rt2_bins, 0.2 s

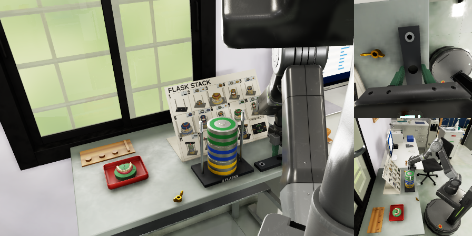R 575 166 16, 0 0 -100, -62 -79 1, 44. Camera -347 26 684, 74 47 -48, 51 -86 -7

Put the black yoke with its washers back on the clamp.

0 128 129 139 128 128 128 190
